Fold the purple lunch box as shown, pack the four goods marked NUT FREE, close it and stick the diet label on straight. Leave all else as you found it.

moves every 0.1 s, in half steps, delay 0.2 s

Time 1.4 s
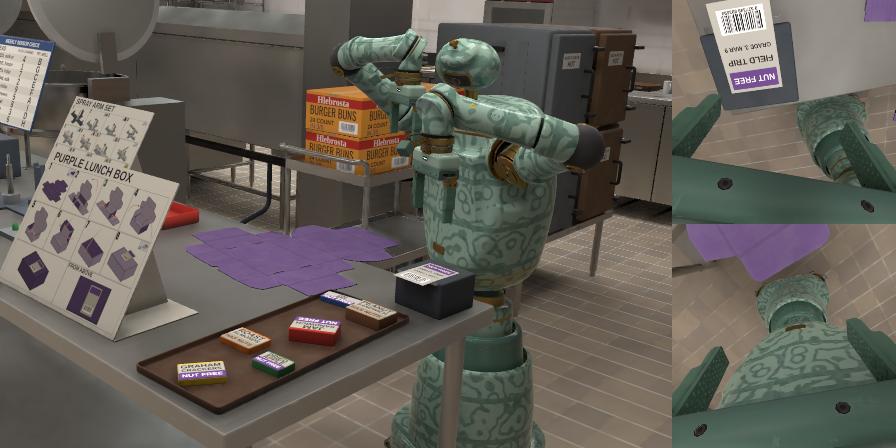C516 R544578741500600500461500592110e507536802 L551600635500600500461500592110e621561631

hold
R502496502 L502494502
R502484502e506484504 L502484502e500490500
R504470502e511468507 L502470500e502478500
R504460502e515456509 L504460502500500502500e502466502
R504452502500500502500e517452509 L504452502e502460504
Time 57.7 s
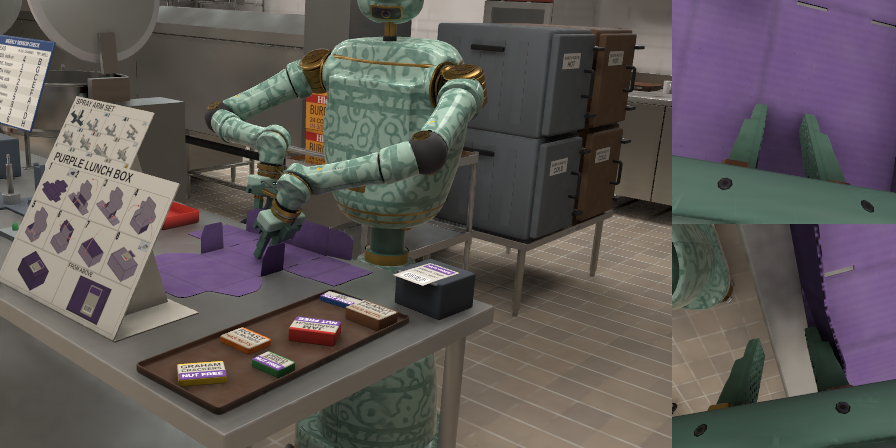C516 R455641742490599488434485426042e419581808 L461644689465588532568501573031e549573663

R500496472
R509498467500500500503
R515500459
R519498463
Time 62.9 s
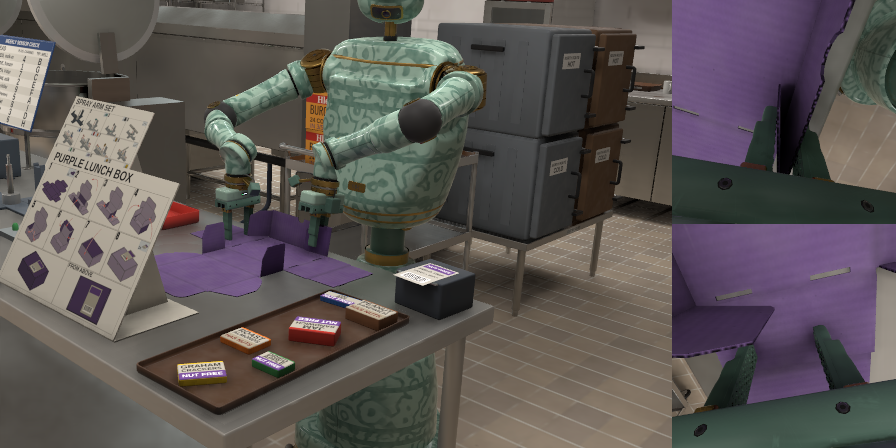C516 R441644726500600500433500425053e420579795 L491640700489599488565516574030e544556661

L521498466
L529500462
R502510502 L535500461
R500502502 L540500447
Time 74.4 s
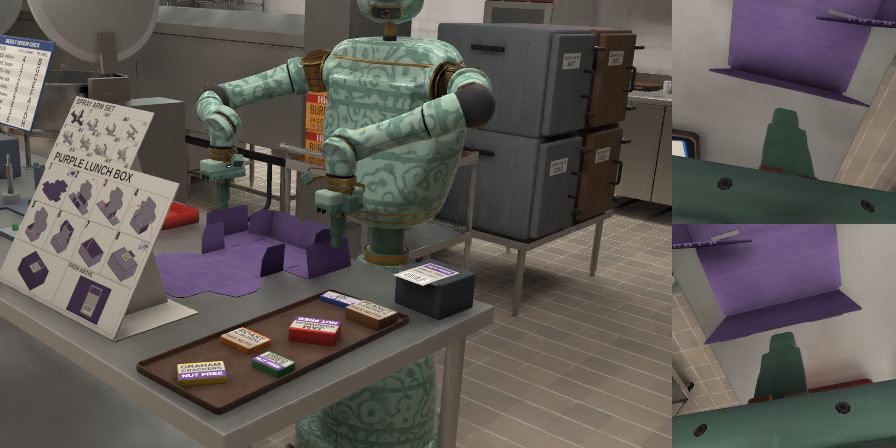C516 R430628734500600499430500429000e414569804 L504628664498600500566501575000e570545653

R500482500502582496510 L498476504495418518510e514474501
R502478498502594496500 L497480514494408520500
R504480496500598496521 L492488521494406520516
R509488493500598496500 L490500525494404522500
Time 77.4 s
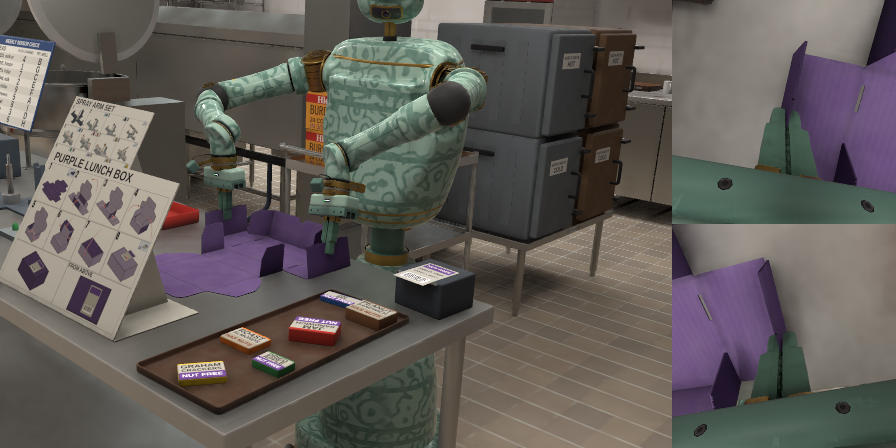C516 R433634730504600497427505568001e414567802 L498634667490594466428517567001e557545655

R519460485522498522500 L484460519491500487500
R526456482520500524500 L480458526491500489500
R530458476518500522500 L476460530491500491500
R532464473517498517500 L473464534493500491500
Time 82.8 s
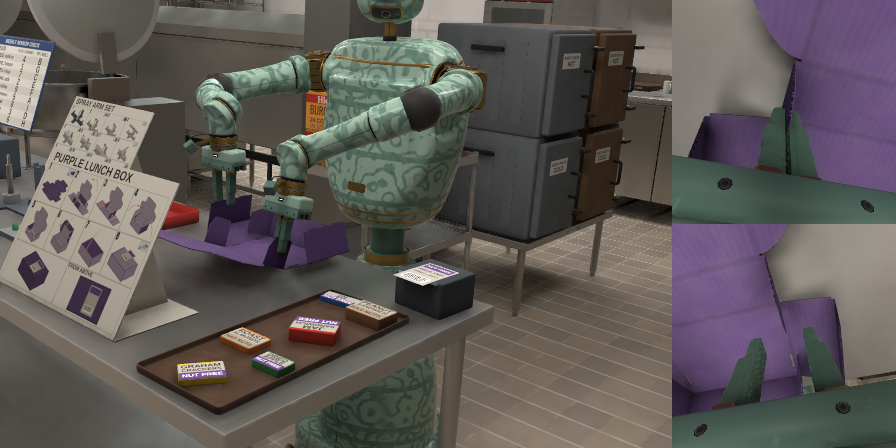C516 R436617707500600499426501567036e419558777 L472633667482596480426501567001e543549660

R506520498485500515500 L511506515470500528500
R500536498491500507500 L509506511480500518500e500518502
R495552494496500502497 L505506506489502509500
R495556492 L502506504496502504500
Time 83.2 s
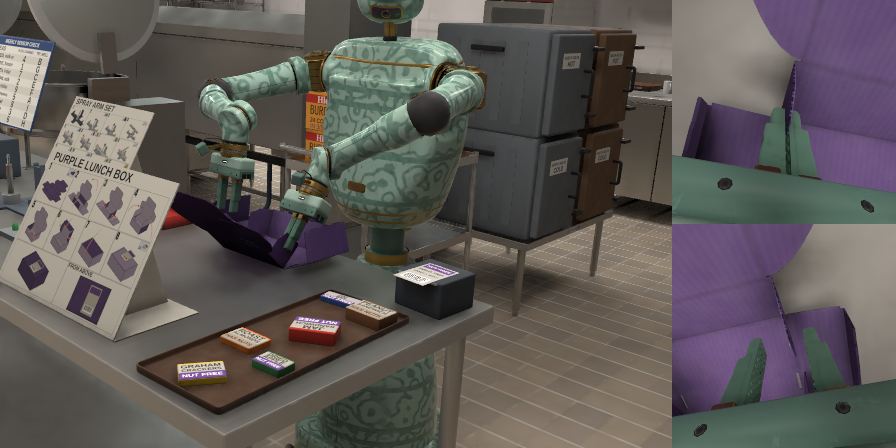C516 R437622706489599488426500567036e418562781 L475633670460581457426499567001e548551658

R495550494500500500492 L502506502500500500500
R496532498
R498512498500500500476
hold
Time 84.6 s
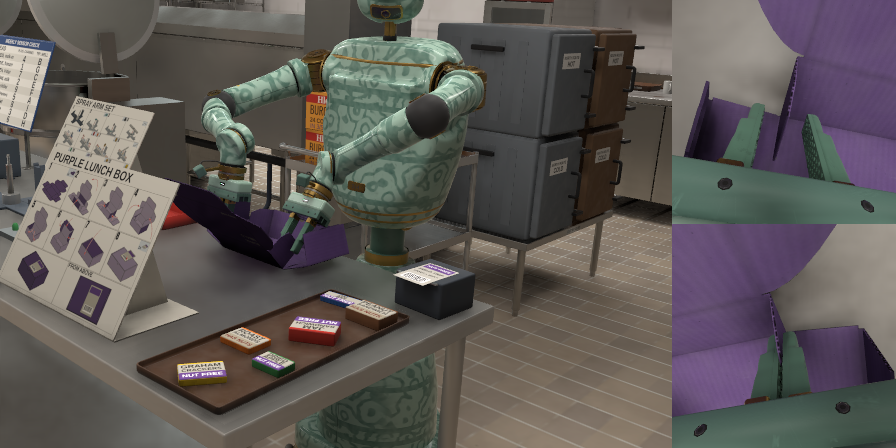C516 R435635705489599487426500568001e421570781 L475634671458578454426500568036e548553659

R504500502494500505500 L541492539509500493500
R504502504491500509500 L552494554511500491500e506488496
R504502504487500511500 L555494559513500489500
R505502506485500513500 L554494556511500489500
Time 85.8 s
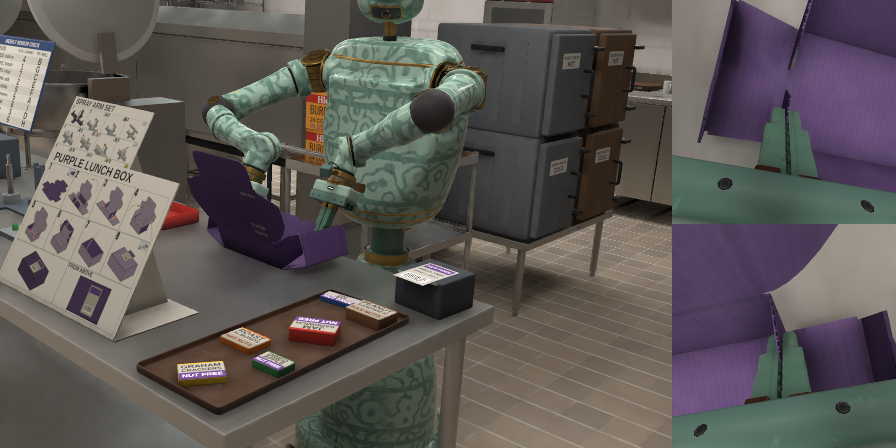C516 R438635707466586462426501568001e420575789 L493631689467588465426500567001e550550658

R505506506485500515500 L489514491524500478500
R505508506485500515500 L487516491526500476500
R503508508485500515500 L489516491524500480500
R503508508485500515500 L492510495513500489500
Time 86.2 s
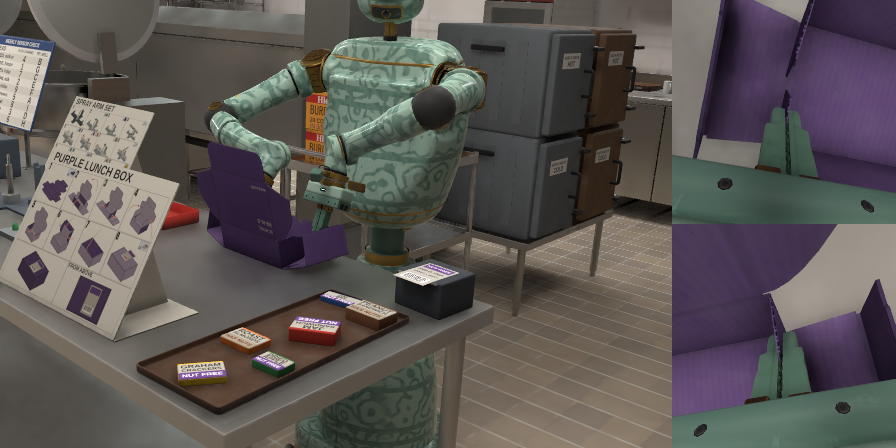C516 R439635708456576452426501568001e421579792 L491633687478595476426500568001e550548657

R504508506487500511500
R504508504493500507500 L498502500500500502500
R502506504498500502500 L498502500500500502525
L500502500498500504500
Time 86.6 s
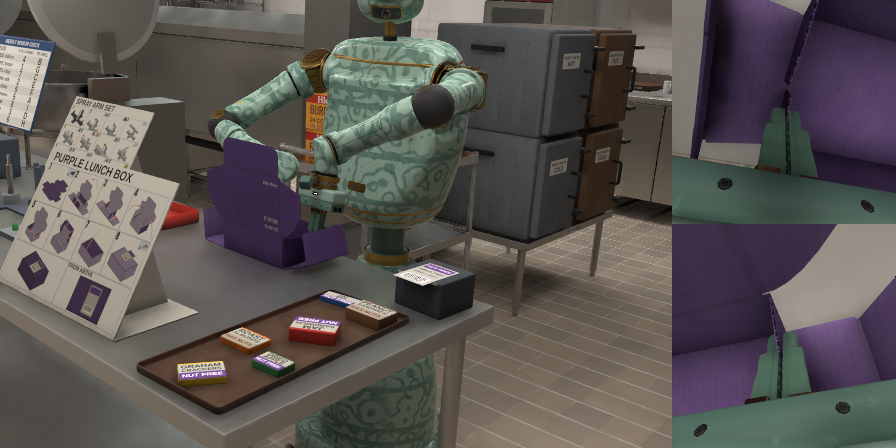C516 R440636709449564443426500567001e423584795 L490634687486598485426500568001e550547657

L502500498498500504520
L504492500498500502500
L504484502
L507458507e502466500
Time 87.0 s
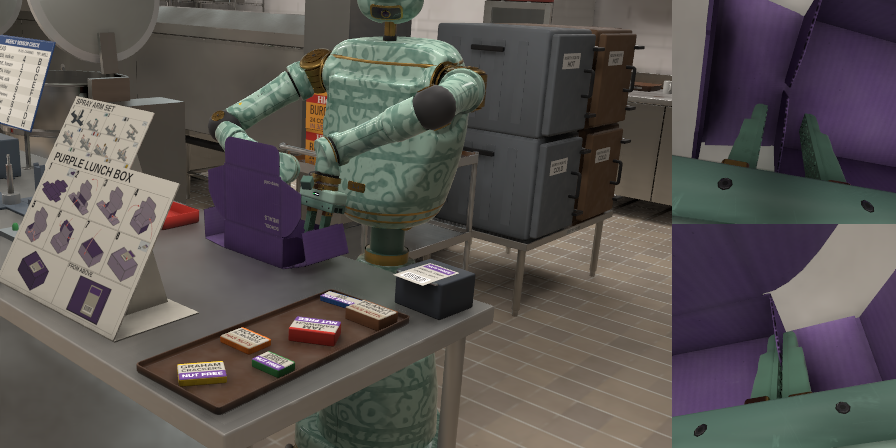C516 R440636709448563442426501567001e423585796 L490634686484597484427500568032e550548657

L515432509502500502500e518446495
L534416501511500507500
L554414478523502514511
R502506500502502500500 L555438434538506523500e684498481
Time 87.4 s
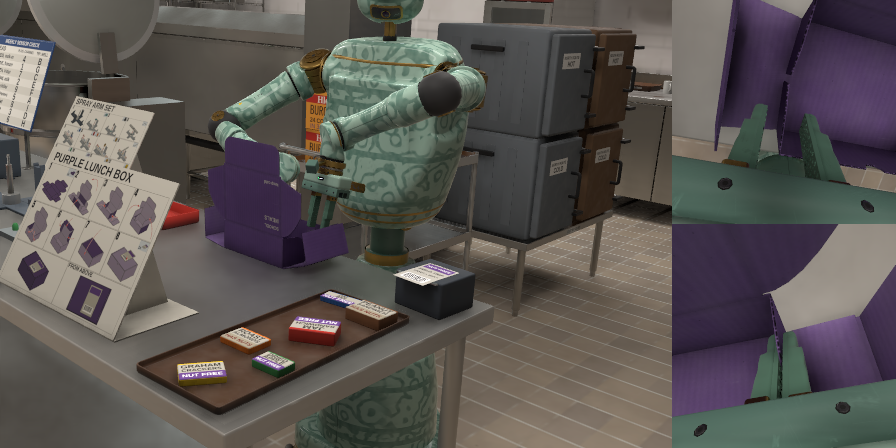C516 R440636709448563442426501567001e423585796 L493623688483597485427497568032e553541657

L546468397550508530518e699554500
L541508389556508533500e655580517
Re498496498 L538548397557508535500e593578521
R498506502 L527576420549506534500
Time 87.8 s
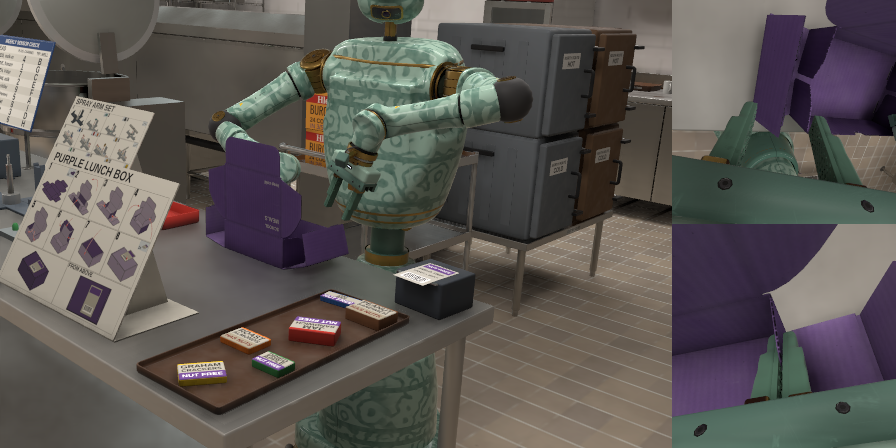C516 R440636709448563443427500568001e423585795 L504612672465592516433463565050e588542653

L515594457534502527500
L507584485521500516500
L502542496
hold
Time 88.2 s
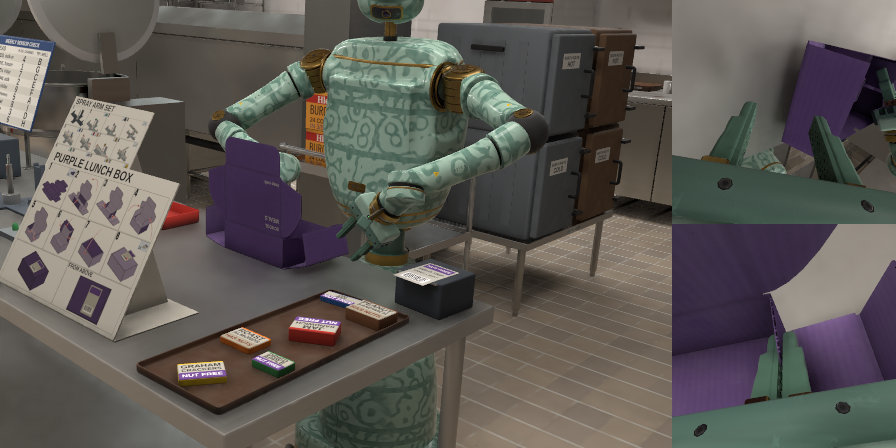C516 R440636710448563443427500568001e423585795 L509629658449572546447431549050e599558656

L500500502500500500500
hold
hold
L470520522
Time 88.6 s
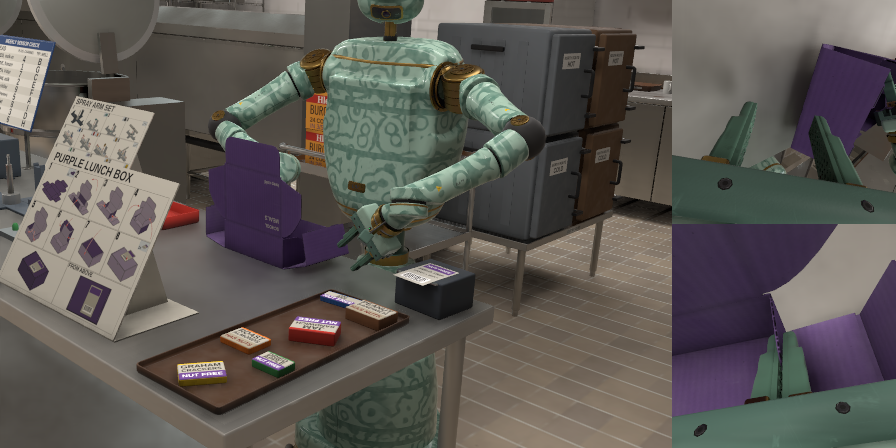C516 R440636710448563443427500568001e423585795 L510632658448570548449429548050e598562657

L444538544500502500503
L440532551
L444514550e456508494
L452504546e460500495
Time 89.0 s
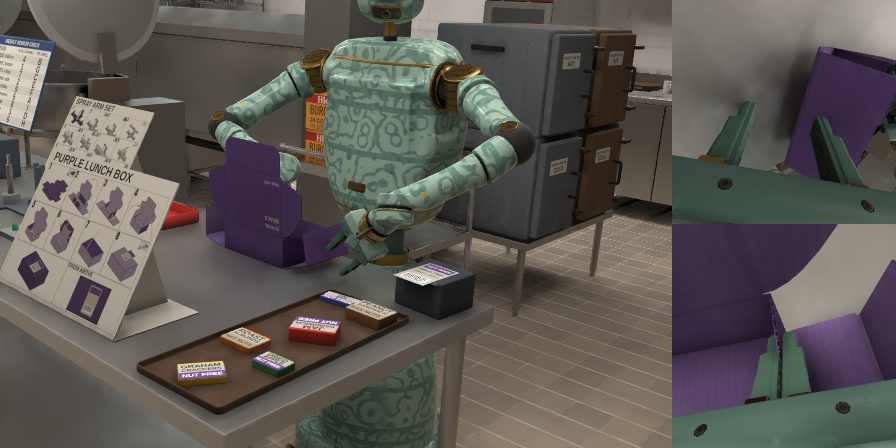C516 R440636710448563443427500568001e423585795 L502637664448570549449429549053e593565656

L459494539
L472472528502500502500
L483452517
L485452515
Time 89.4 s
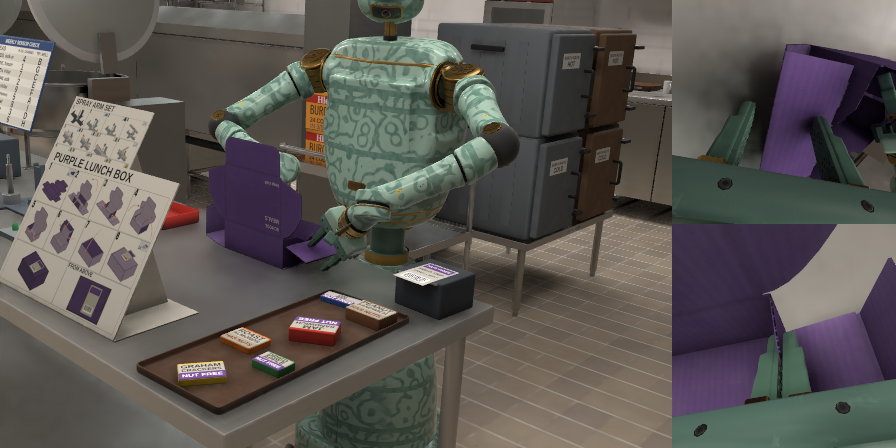C516 R440636710448563443427500568001e423585795 L492637673448570549449429549053e585566655

L480462518
L476476524495500492500
L472482528485500483500
L468490529476502474500e422438492
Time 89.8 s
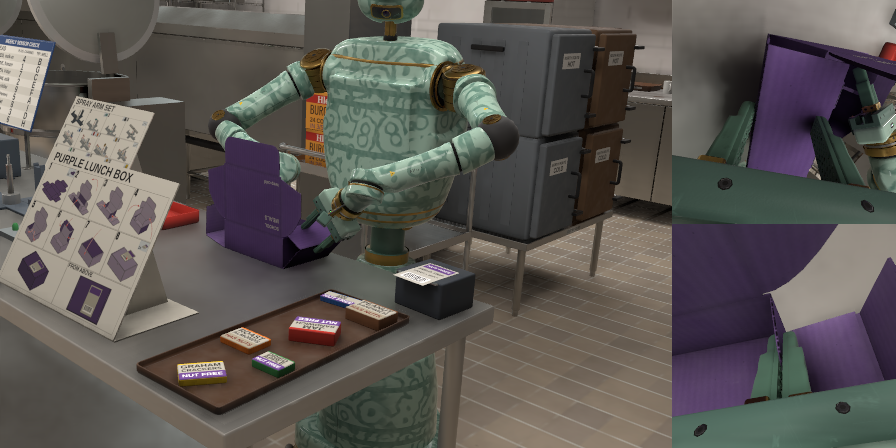C516 R440636710448563443427501568001e423585795 L488628677448571548449429548053e584562654

L470498530470500470500e404428498
L474506526465500461500e383422513
L480512518459500457500
L489520507445496457500
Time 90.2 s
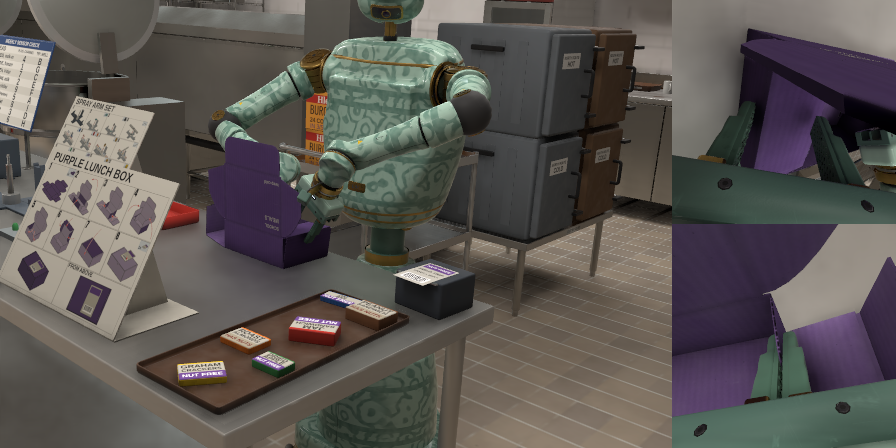C516 R440636710448563443427501568001e423585795 L482627684465588533436452560053e568549653

L498526498438496467496e385458553
L497526492449496490500e437500531
L497524488467498511492e486526505
L497524484476500522500e513540489
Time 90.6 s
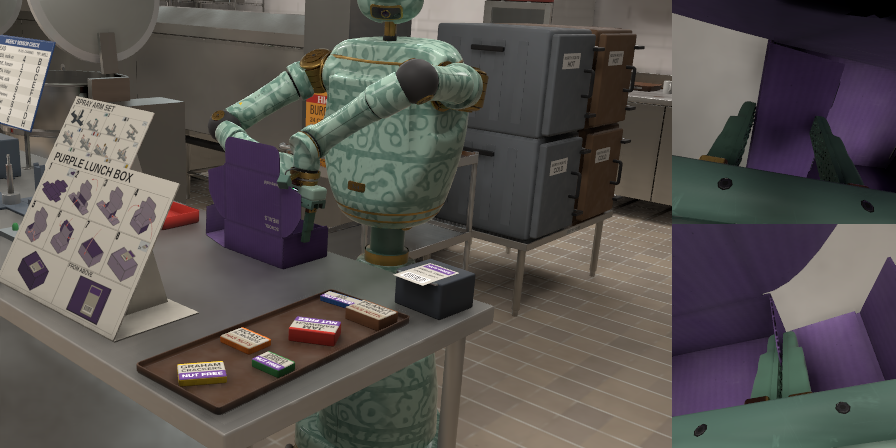C516 R440636710448564443427500568001e423585795 L480631684490599493427498569050e541535662

L495528482474500524494e519550485
L496524480466500523500
L494518477458502521496e490544505
L496512476458502519500e498558504
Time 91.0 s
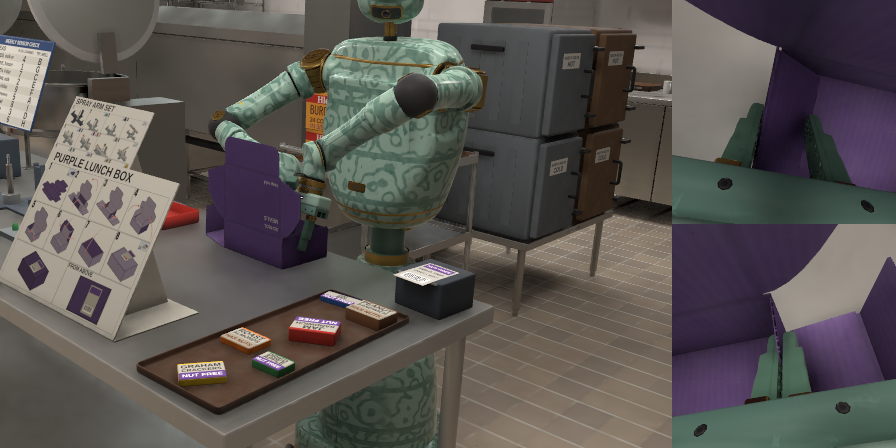C516 R440636710447563443427500568001e423585795 L479636680475593472427502569038e541543662

L498504476463502517492e512566499
L503500484481502515500e523544494
L505500490499500512490
L505500492507500511483
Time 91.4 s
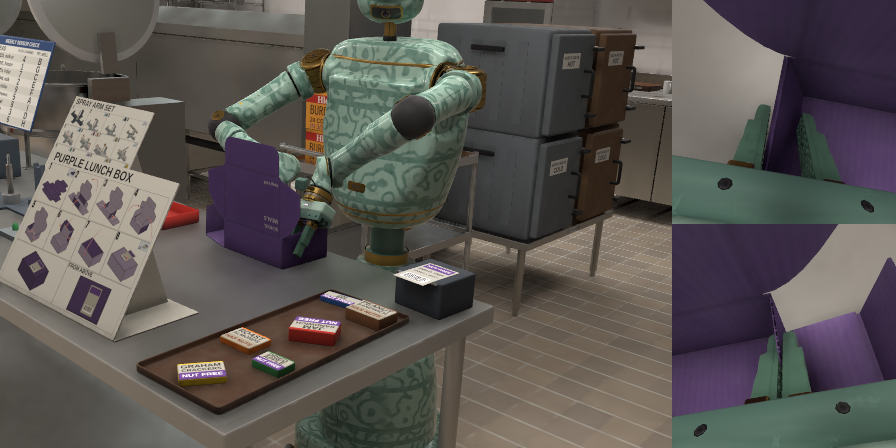C516 R440636710447563443427500568001e423585795 L478638676462577449428510568027e541554662

L502500496507500509482
L500502500507498507500
L500502500507498507500
hold
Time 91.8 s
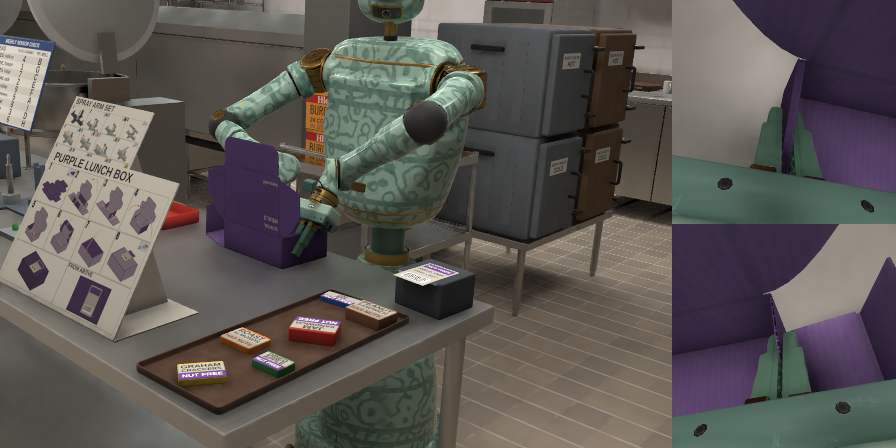C516 R440636710447563443427500568001e423585795 L479638675456576453428501569006e546556660

hold
L502500498493500491500
L504500496485500485510
L504504494487500485507e481508509
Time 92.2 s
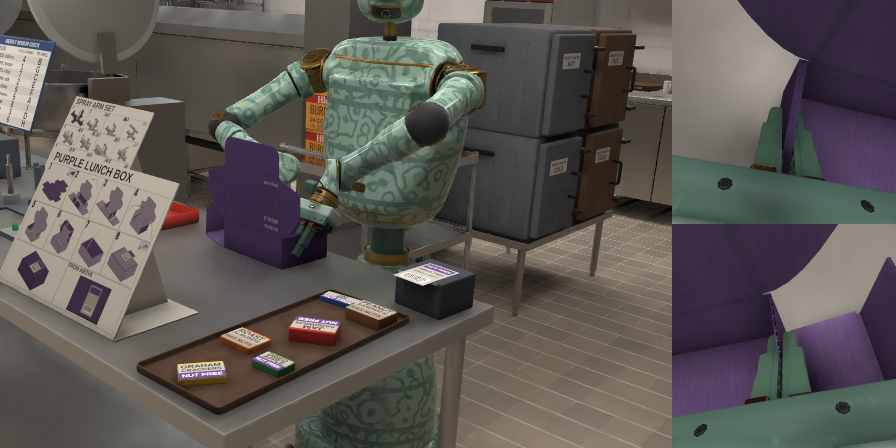C516 R440636710447563443427500568001e423585795 L479638675456576453427500568006e548557659

L502510494
L504510494
L504514496
L502518496
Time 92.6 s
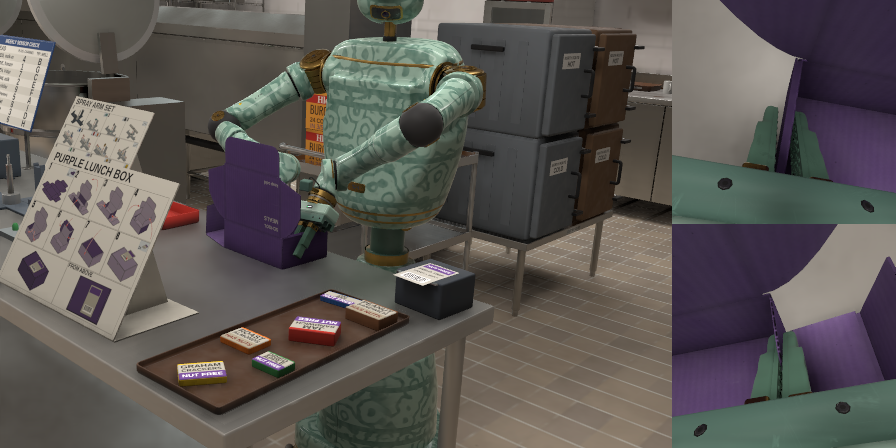C516 R440636710448563443427500568001e423585795 L479638674461576449428509569013e545558660

L500520498
L498520500
L498520500
L498522498
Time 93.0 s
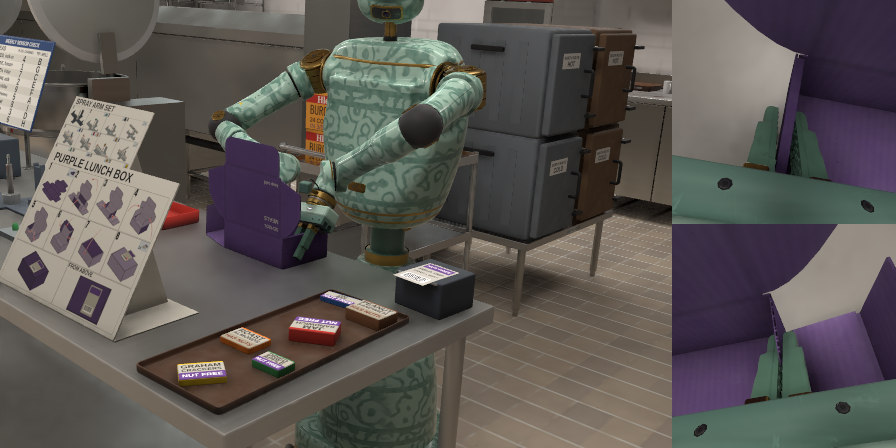C516 R440636710447563443427500568001e423585795 L479640675462577449428510569013e544558661

L498524498
L500524496494498504500
L500524494
L500516494
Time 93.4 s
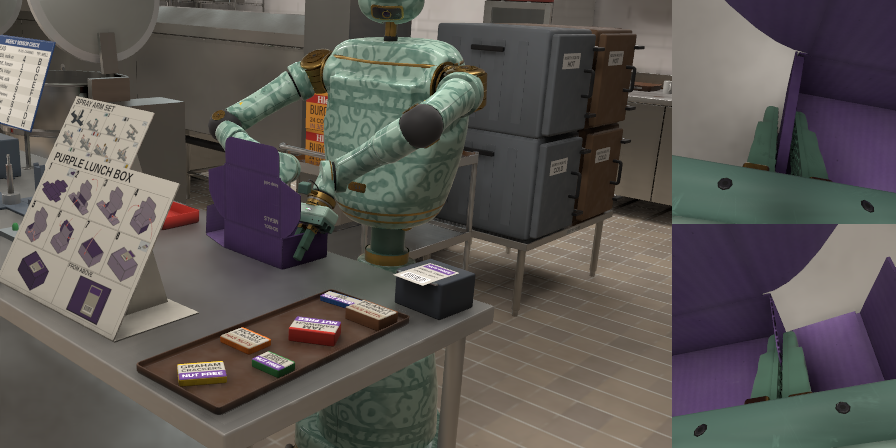C516 R440636710447563443427500568001e423585795 L479640675462578450428509569013e545558661

L500510496
L498500496
L498494498496498506494
L496494500503498512500
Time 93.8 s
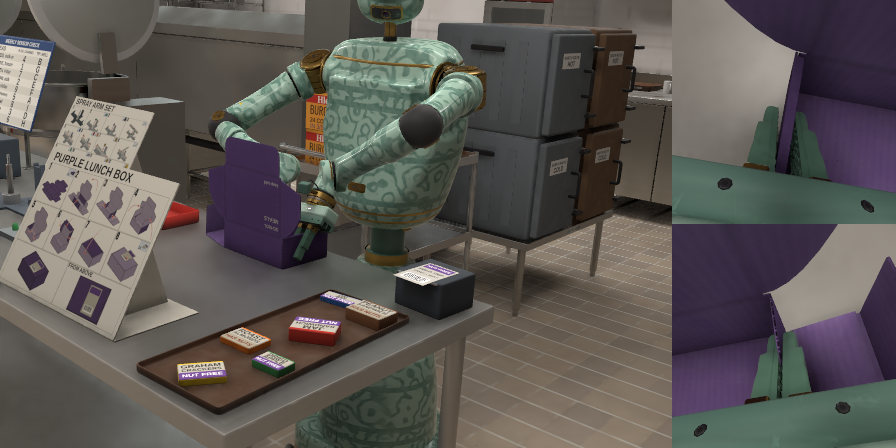C516 R440636710447563443427500568001e423585795 L479640675462578450428510569013e545558661

L494498502509500517500e523502492
L496502500505500512500
R502506500500500498525
R502504500
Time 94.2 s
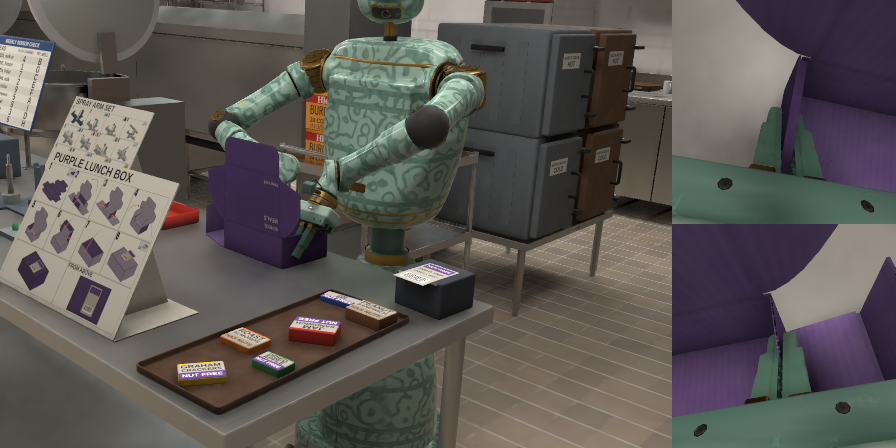C516 R440636710447563443427500568001e423585795 L479639675456577454427500569007e548559659

R502502502
R502496504
R507488509
R518464522
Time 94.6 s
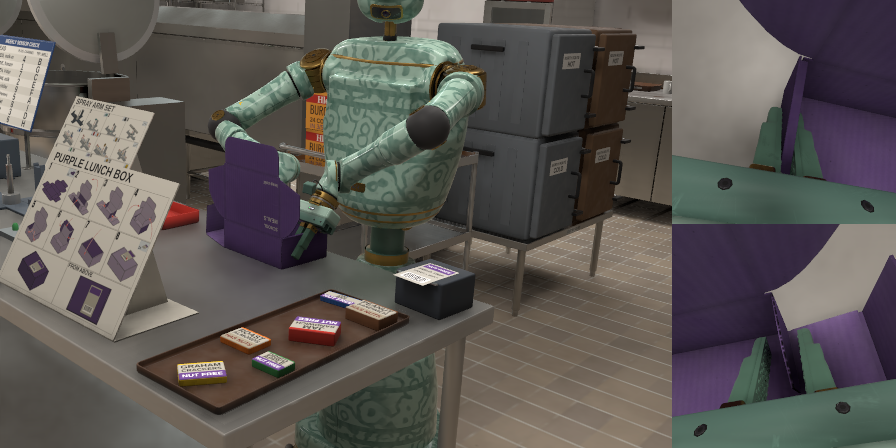C516 R440636710448564443427501568026e423585795 L478639675456577454428500569007e548559659

R527442534500498500500
R519430542503496490500e477474530
R496430546504494478509e464450553
R467442558506488456500e459428615
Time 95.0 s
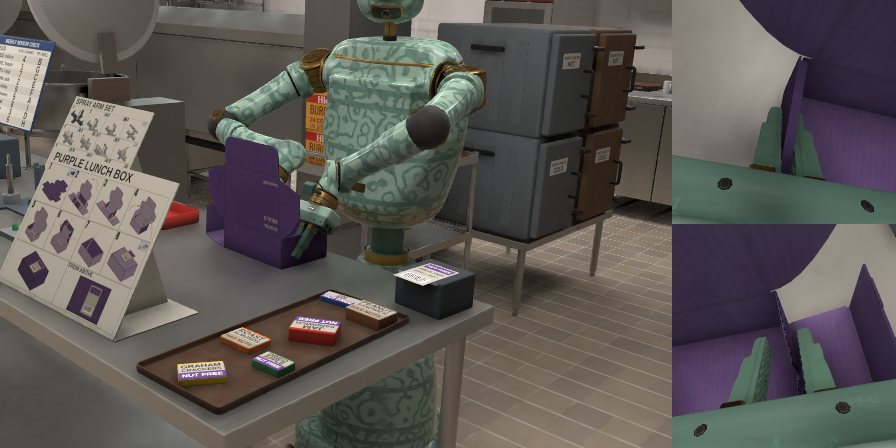C516 R445627716450565443426502567026e422585798 L478639675456577454428500569006e548559659

R446452568509482437512e465402660
R439464565505480434500
R440480553503482440500
R438490545503484444505
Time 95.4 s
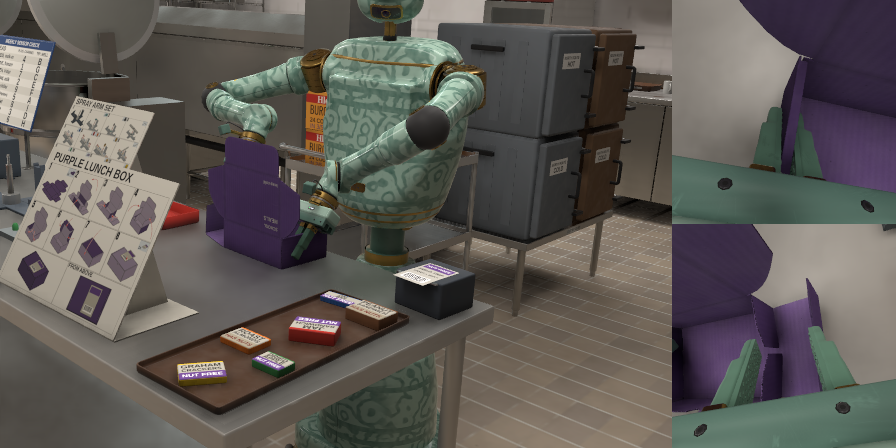C516 R437616729483581444424526560045e414569821 L478639675456577453427500569006e548559659

R445516534505484440500
R456552525505482436500e503528492
R469570516503484442500e501552468
R485576509501488460500
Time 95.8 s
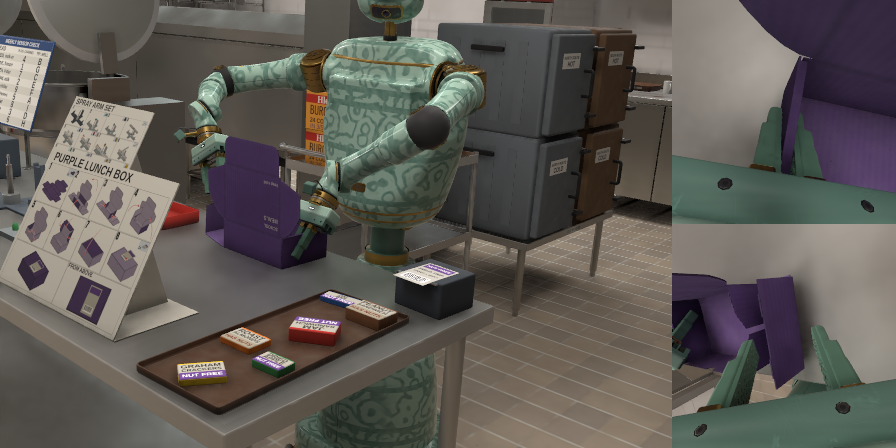C516 R425618738527581448436556552050e416558839 L478639675456577453427500569006e548559659

R496558504500494480500
R500526502501498492500
hold
hold
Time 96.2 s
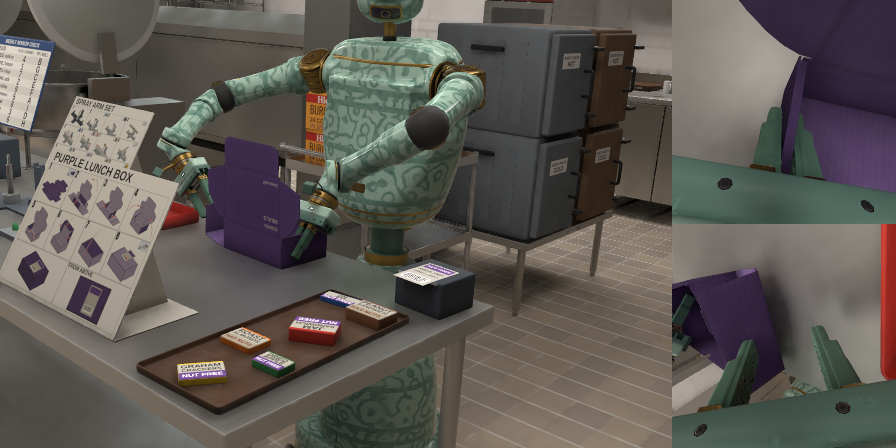C516 R422632740552570451449571548050e416569832 L478639675456577453427500569006e548559659

hold
R526510474
R550520450500502500500
R552528448
